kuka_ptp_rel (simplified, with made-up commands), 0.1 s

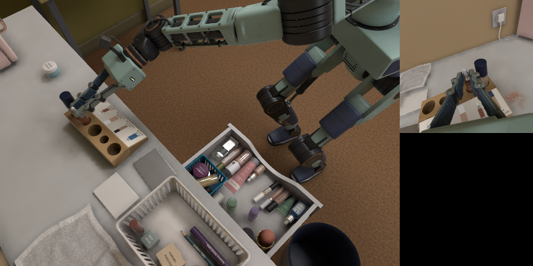R joints -23 82 -62 79 -26 -57 -106, 851 -67 319, 91 19 -38, 20 -98 0, 17. Torso joints 300. Base. Camera 717 458 921, -17 -47 -86, -92 38 -3

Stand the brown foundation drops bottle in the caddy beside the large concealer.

PTP_REL {A1 -0.02, A2 0.43, A3 0.32, A4 0.41, A5 1.91, A6 -0.67, A7 -1.30}
GRIP(11.2)
